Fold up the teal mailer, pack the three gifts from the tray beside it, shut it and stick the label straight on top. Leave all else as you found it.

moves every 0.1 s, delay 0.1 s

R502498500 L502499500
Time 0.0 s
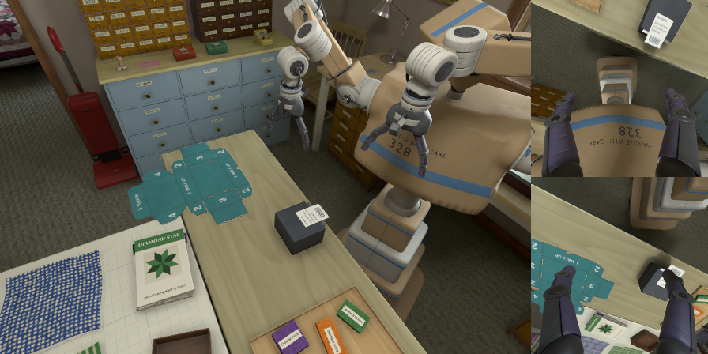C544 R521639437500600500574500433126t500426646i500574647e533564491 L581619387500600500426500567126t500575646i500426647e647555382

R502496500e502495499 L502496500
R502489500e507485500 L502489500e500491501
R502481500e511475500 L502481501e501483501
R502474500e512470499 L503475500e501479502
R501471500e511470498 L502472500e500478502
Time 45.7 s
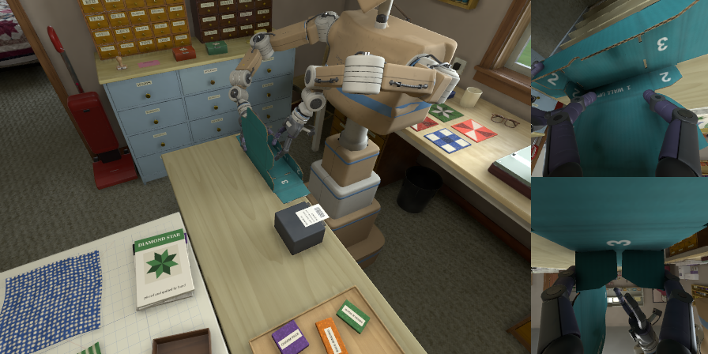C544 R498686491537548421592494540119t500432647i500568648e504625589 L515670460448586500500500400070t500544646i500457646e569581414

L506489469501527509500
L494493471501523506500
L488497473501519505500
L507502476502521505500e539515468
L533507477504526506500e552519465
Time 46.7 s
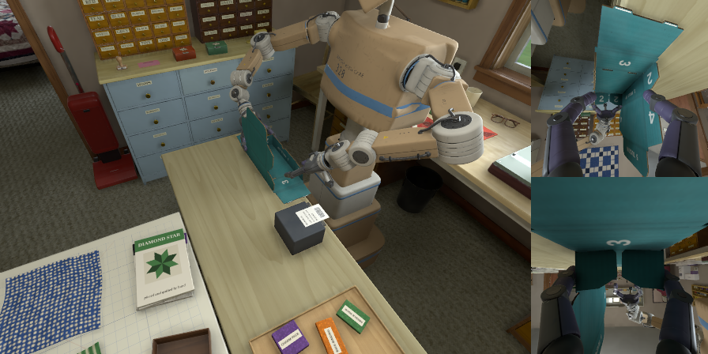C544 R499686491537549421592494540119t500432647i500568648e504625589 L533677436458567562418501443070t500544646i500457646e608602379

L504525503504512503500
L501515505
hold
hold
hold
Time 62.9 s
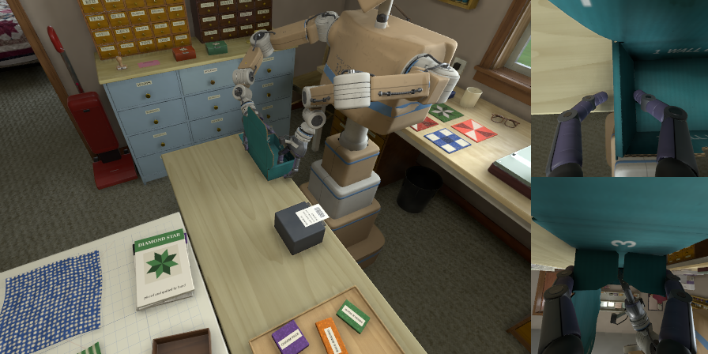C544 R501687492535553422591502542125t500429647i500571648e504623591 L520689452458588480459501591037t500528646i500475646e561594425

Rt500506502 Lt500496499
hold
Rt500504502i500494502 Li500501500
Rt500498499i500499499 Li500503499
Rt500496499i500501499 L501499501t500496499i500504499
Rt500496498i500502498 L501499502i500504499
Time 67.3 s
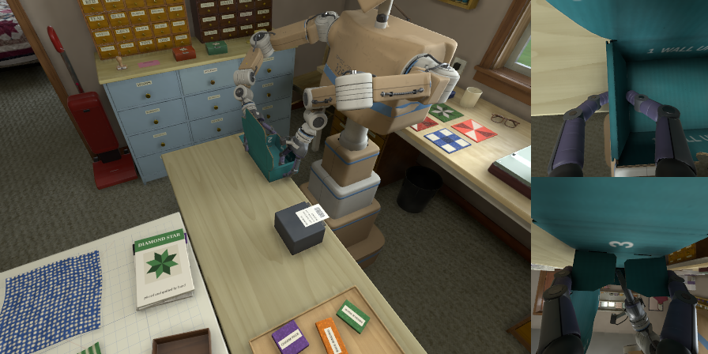C544 R502687491534553422591503542126t500428646i500573646e504624591 L521689451456588484461497592017t500518645i500484645e562593422

Rt500505502i500492504 L504499498504502502500i500512496
Rt500502501i500494503 L503499497504502502500t500493498
Rt500501500i500495502 L503499497504502502500i500510497
R501499501t500501500i500495502 L504499497504502502500t500493498
R496499510t500501500i500496501 Lt500492497
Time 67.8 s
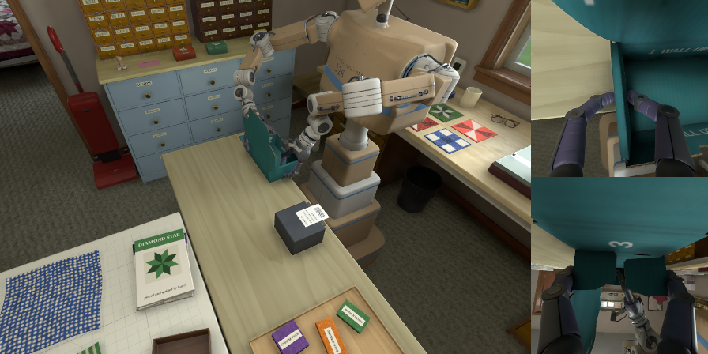C544 R502687491535553422591503542126t500428646i500575646e504624591 L521689450452588492464489593013t500517646i500488645e566593414

R492499521i500497501 L502499498
R494497529i500498501 Lt500491497
R500495528t500498500i500500501
R502495517t500496499i500503499
R502497505
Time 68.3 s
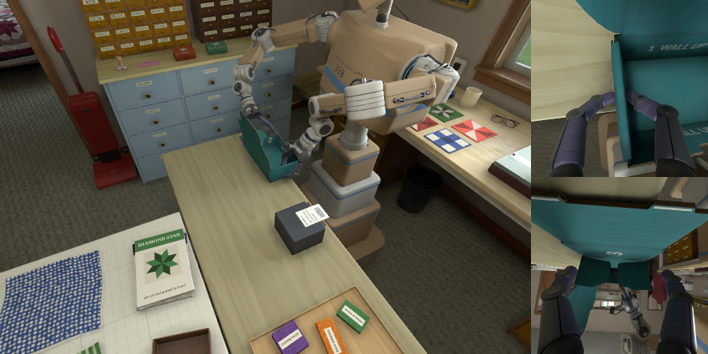C544 R500687503534553422591503542126t500427646i500573647e506622600 L522689449452587493465488593013t500517646i500488645e566593413

hold
Rt500499500
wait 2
R501499500
L502498500
hold
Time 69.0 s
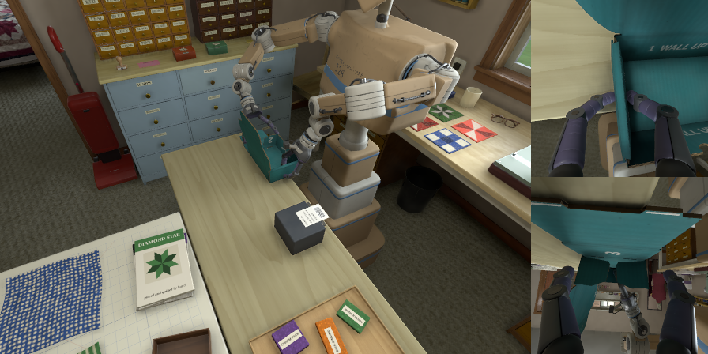C544 R500687503534553422591503542126t500424645i500575646e506622600 L522689449452587493465488593013t500517646i500488645e566593413

hold
R505486503501492513500t500503501i500498501
R508473505502485525500t500513501i500488501 Lt500486494i500515494
R510468504503482530500 Lt500481491i500522490
R511471500503481531500t500511500i500489500
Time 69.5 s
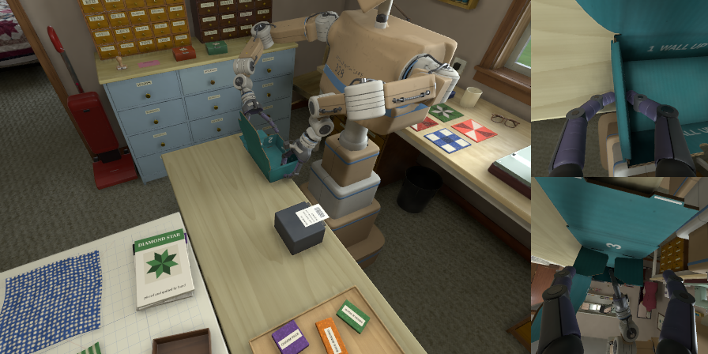C544 R501680504531562428581521554120t500432647i500568647e504612602 L522689449452587493465488593011t500516645i500488645e566593413

R510474493502481532500t500507499i500490499 L501499500t500482492i500522490
R509477487502481531500t500506499i500490499
R509480484503481530500t500505500i500489500
R509482482503481530500t500506500i500488500
R508487478502482531500t500507500i500489500
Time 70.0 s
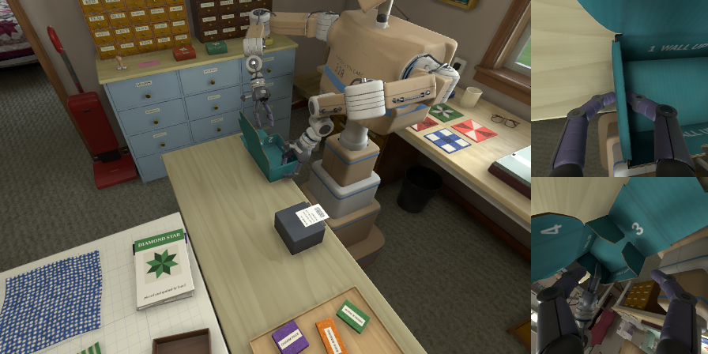C544 R505669499514579440535553577092t500443646i500552647e501599593 L522689449452588493465488593009t500514645i500489644e566593413

R507493475502482531500t500507500i500495500
R506499471502482531500t500508500i500496500e497485455
R505503470502482530500t500505500i500499500e499491453
R505505469502482531500t500501500i500490499e502495452
R504506468502482530500t500501500i500499500
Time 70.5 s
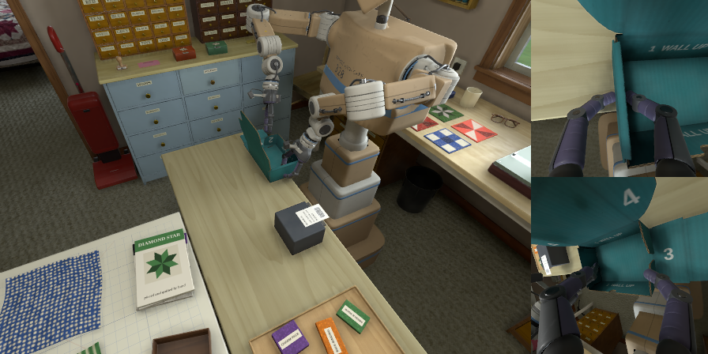C544 R507668485487582444477552582074t500454646i500544647e499593571 L522689449452587493465488593009t500514645i500489644e566593413

R502511465501485525500t500502500
R501516462501489519500t500501500i500500501
R503516462500493513500t500503500i500502500
R506513465500495509500t500502500
R510511469500497505500
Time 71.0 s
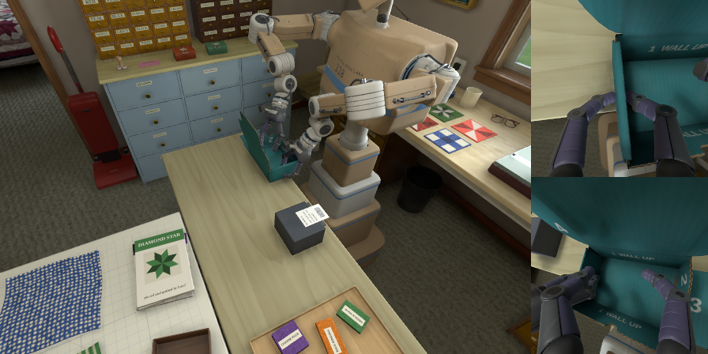C544 R507675466471576442442535574070t500455646i500542647e504598549 L522689449452587493465488593009t500514645i500489644e566593413

R512508474
R509503484
hold
R501499501
hold
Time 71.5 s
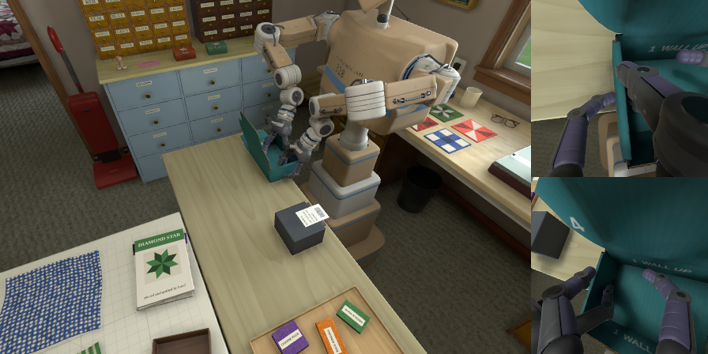C544 R510678456469575441440533573070t500456646i500543647e507601542 L522689449452587493465488593009t500514645i500489644e566593413

hold
Lt500482491
L501498501
R501499502 L501498502
hold
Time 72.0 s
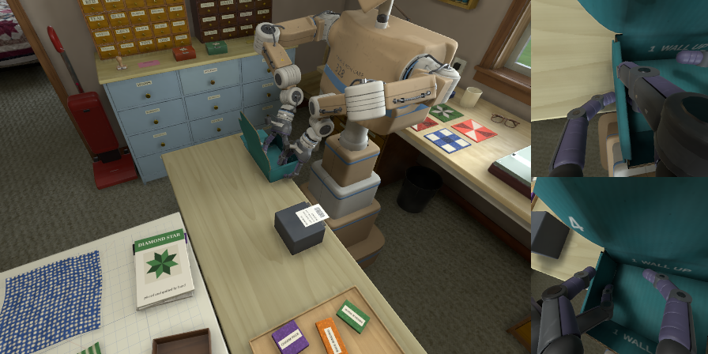C544 R510678456469575441440533573070t500456646i500543647e507601542 L522689449452587493465488593009t500514645i500489644e566593413

hold
hold
R501500500 Lt500477487i500528485
R501503500 Lt500476487i500530484
R501505501 Lt500475486i500530483
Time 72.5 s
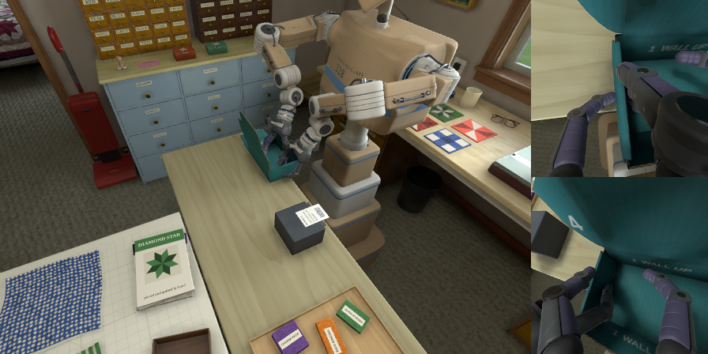C544 R510679456469575441440533573070t500456646i500543647e507602542 L522689449452587493465488593008t500514645i500489644e566593413

R501505501
R500504501
R501504501
hold
hold
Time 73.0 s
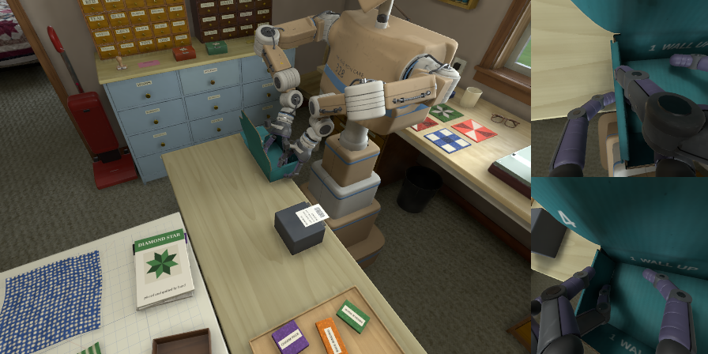C544 R510681456470574441440534573071t500455646i500543647e507603542 L522689449452587493465488593007t500513644i500489645e566594413

hold
Rt500502500
hold
L500497501
Rt500503500
hold
R501501501
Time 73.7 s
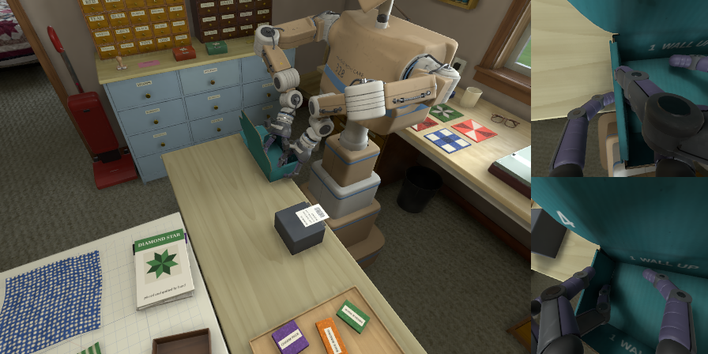C544 R510681456470574440440534573071t500456646i500543647e507603542 L522689449452588493464488593007t500513644i500489645e566593413

L501497501
R501502501
R501504502t500503500
R501507503
R501509503t500504501
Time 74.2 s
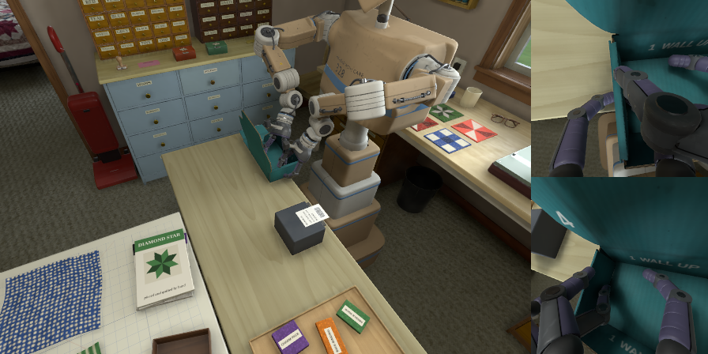C544 R510681456470574440441535573073t500454646i500543647e507604543 L522689449452588493464488593007t500513644i500489645e566594413

R500509503t500506501
R500508504t500508501 Lt500478488i500533481
Rt500511500 Lt500480490i500534480
R499507503t500513500
Rt500514500
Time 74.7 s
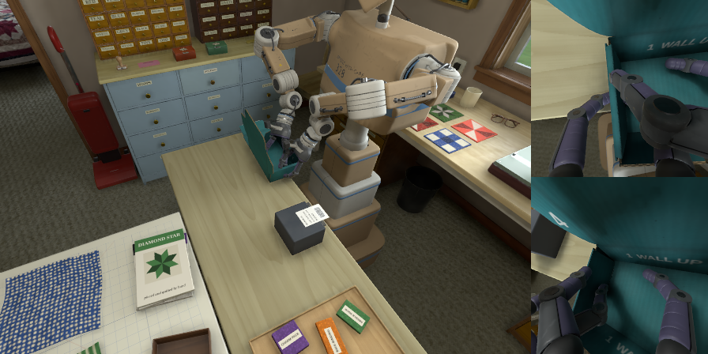C544 R510682456470573439441536572076t500450646i500543647e506605544 L522689449452587493464488593007t500510643i500487646e566593413

R500505503t500515500
R500494502t500516500 L501499502497498498500
R500483501t500517500 L501500502495497497500
R497484507t500513499 L501502502495497498500
R495492514t500498500 L502505501
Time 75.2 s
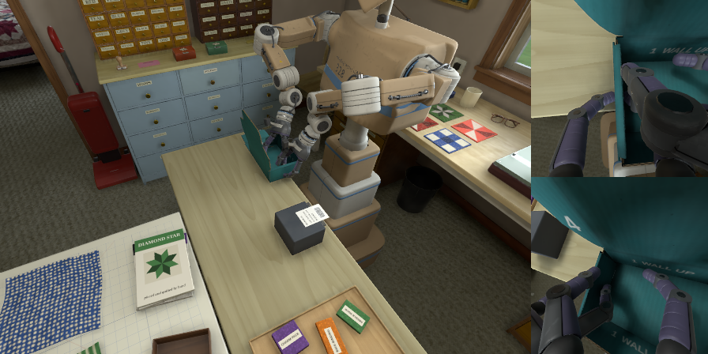C544 R509678458470575441440534573060t500467646i500543647e506601544 L521689450454588487461494592007t500511644i500488645e563593419

R496497511t500491500 L502508500
R499498504t500490500 L502509500
Rt500494500 L502507500
L502504501
L502503501
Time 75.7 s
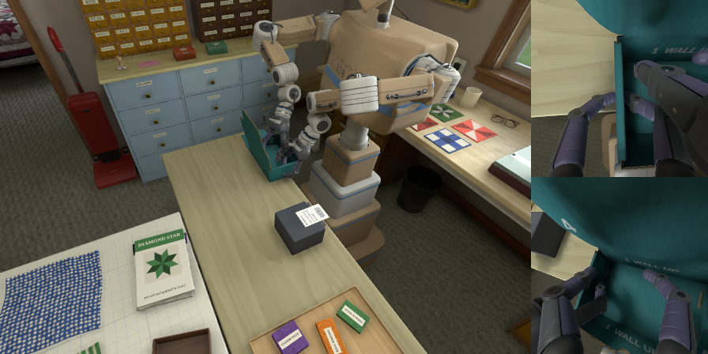C544 R508678460470575441440533573069t500457646i500543647e505601546 L521689450454588486461494592004t500510643i500489644e563593419

hold
hold
R505501492
R508503485
R507508488
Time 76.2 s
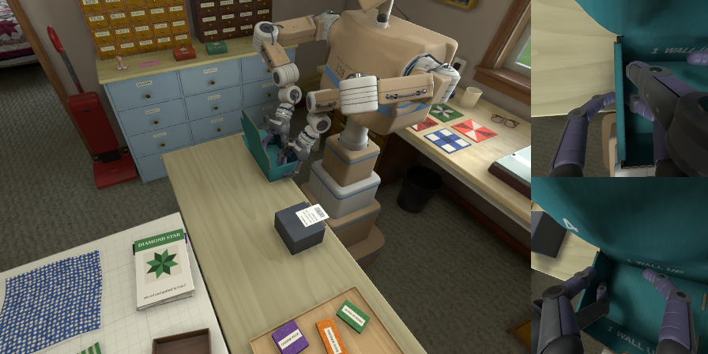C544 R510678457470575441440533573070t500457646i500543647e507602542 L521689450454588486461494592004t500510643i500489644e563593419

R503511497
R500510502
R499507505
R498508507
R498509507
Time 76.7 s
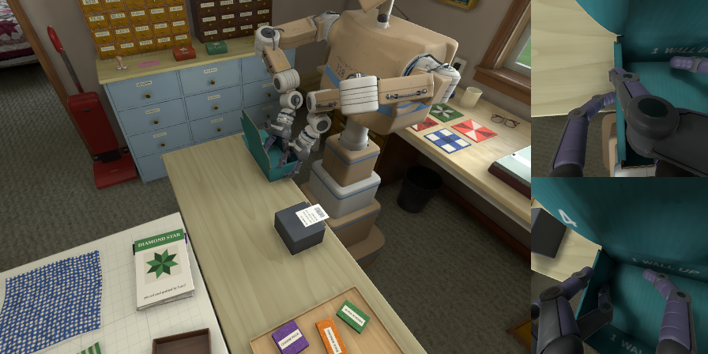C544 R510682457470574440441535573075t500451646i500543647e507605543 L521689450454588486461494592004t500510643i500490644e563593419

Rt500507501
R500507504t500510501
Rt500513501
Rt500514501
R501507504t500516500
R500509506t500517500
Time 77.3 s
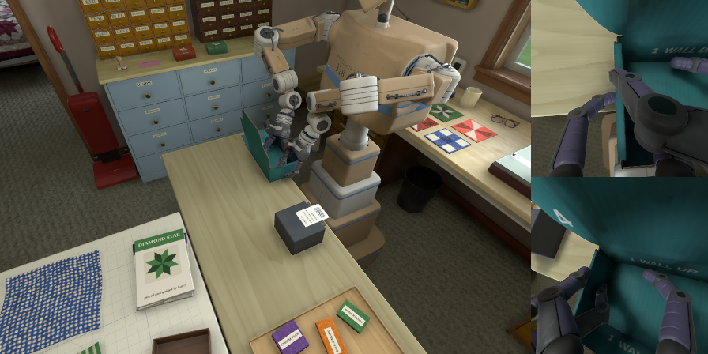C544 R509682457470573439441536572077t500449646i500543647e506605544 L521689450454588486461494592004t500510643i500490644e563593419

R498511508t500518500
R497513510t500519500
R497514511t500521499
Rt500524499
R498513509t500527499
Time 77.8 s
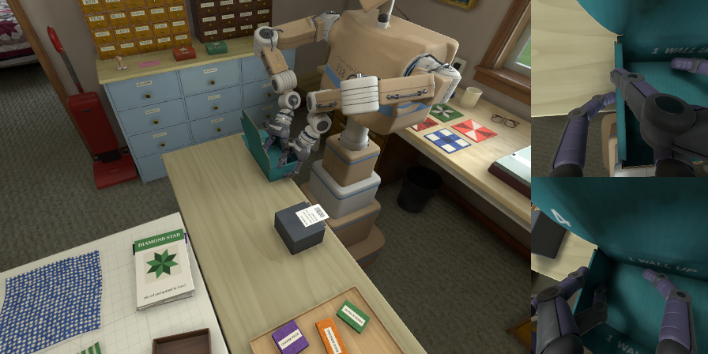C544 R509683458470573438442538572081t500446645i500543647e505606546 L521689449454588486461494592004t500510643i500490644e563593419

Rt500530499
Rt500531498
R498513509t500533498
R498515510t500535497
R497517512t500536496
R496518514t500538496
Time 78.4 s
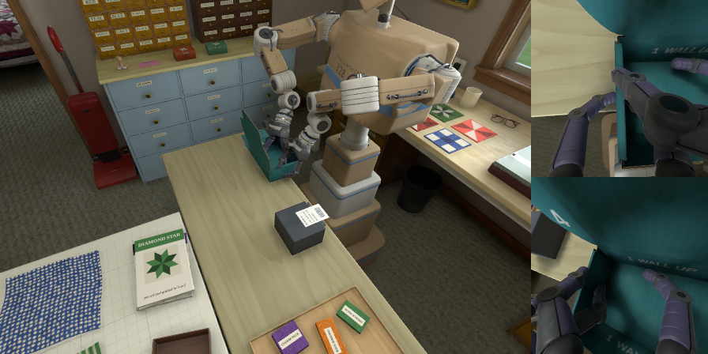C544 R509683458471572437442539571080t500447646i500543647e505606547 L521689449454588486461494592003t500510643i500490644e563593419

R496520514t500539495
Rt500538495
R497519511t500539494
hold
hold
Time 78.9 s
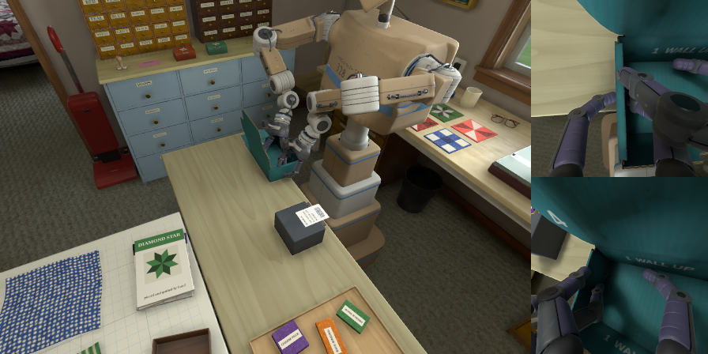C544 R509683459471571436442541571078t500448646i500543647e504607549 L522689450454588486461494592003t500510643i500490644e563593419

R501511504t500540493
R504502497
R505492494
R502485496
R499488500t500523494
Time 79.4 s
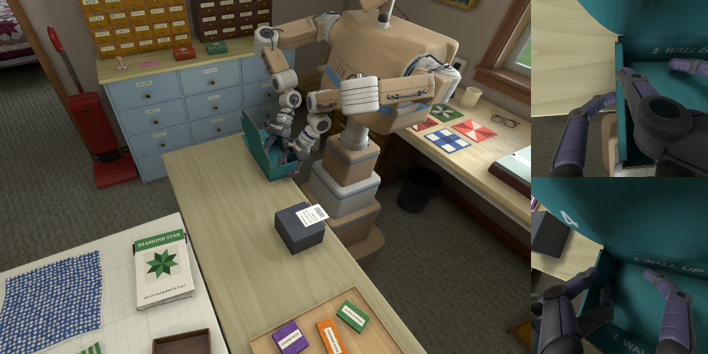C544 R511680456471573439441537572057t500470644i500543647e507603543 L521689450454588486461494592003t500510643i500490644e563593419

R501494500t500494502
R502505500t500475506
R502512501t500473506
R500512503t500481503
R499510505t500488501
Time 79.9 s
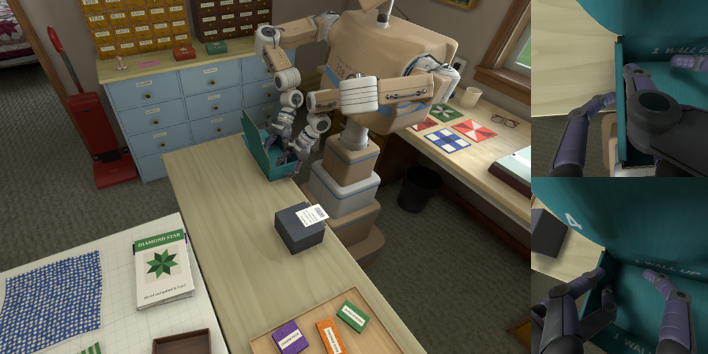C544 R510682456469575441440533573062t500465645i500543647e507605542 L522689449454588486461494592003t500509643i500490644e563593419

R499510506t500491500
R499509505t500492500
R499505503t500493500
hold
hold
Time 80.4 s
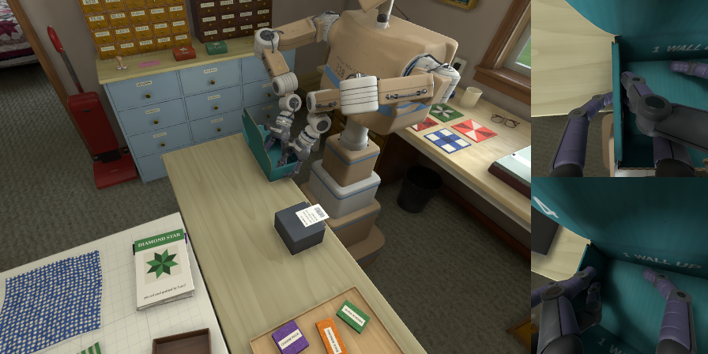C544 R509686458470575441440533573071t500456646i500543647e507607543 L522689449454588486461494592003t500509643i500490645e563593419

R501499500
R501498501t500496501
R499495504
R498490507
R499482504t500498500e497486503
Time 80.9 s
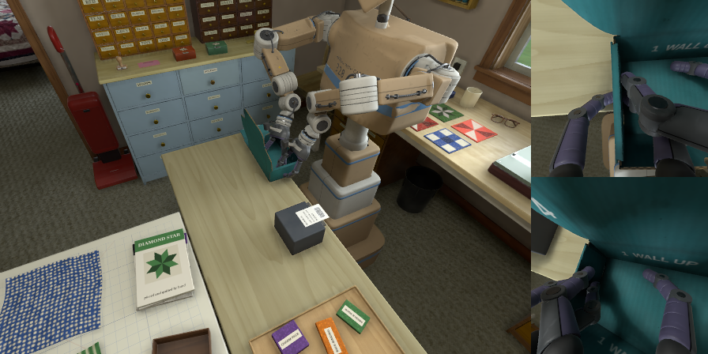C544 R509685459470575441440533573073t500453647i500543647e506605545 L521689450454588486461494592003t500509643i500490644e563593419

R501478499t500503500e501483498
R505484491t500504499
R508493487
R506499490
hold
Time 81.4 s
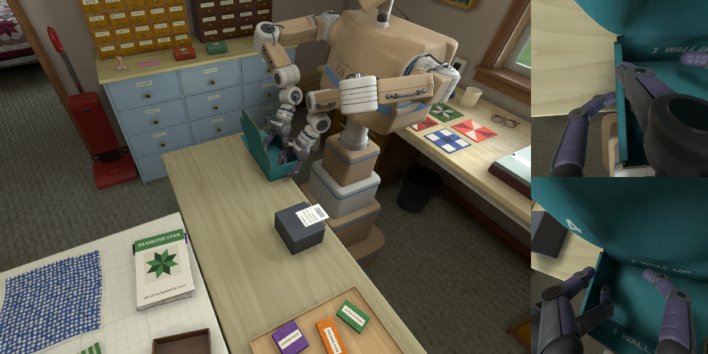C544 R510678456470575441440533573070t500456646i500543647e508601541 L521689450454588486461494592003t500510643i500490644e563593419

R501499500
hold
hold
R501501501
R500503502
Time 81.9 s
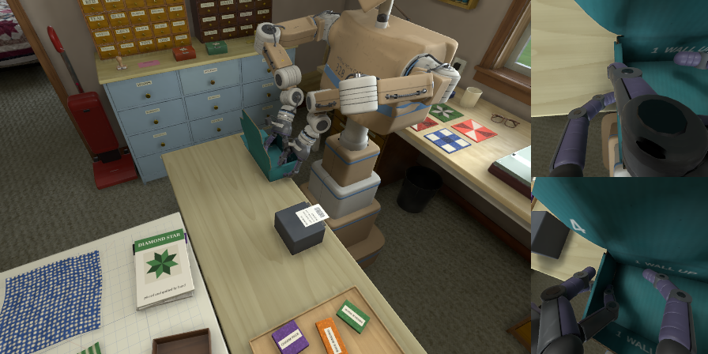C544 R510678456470575441440533573070t500456646i500543647e508601541 L521689450454588486461494592003t500510643i500490644e563593419

R500507502
R500510502
R500508502
R500507503
R500508504t500503501
